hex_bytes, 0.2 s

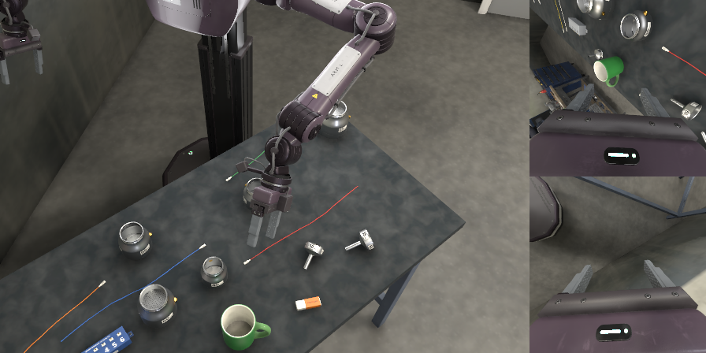R -666 978 1072, -12 94 -31, -55 -32 -77, 95. L 14 1012 574, -22 74 -64, 46 65 60, 85. Base. Camera 1201, 2 80 59, 100 -2 0

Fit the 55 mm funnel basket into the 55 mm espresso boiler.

80080080080080080022B6C895076F6FE871B6A3A0800800800
